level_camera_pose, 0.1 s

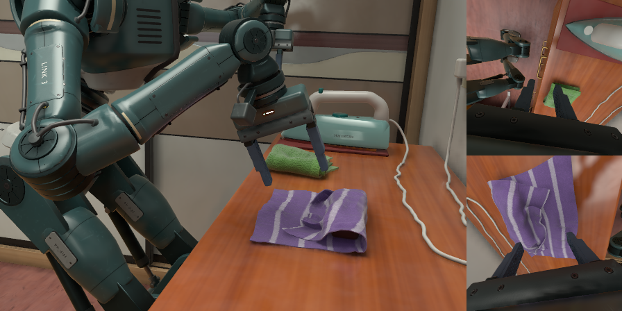R 101 193 708, 41 91 11, -90 37 24, 80. L 89 97 1193, -3 99 -17, 97 -1 -23, 35. Base. Camera 993, 1 24 97, 100 -4 0
R525548427541591511410537524080 L522524548497599483597499477035 B500500500

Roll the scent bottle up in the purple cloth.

R527547426518597517404514525080
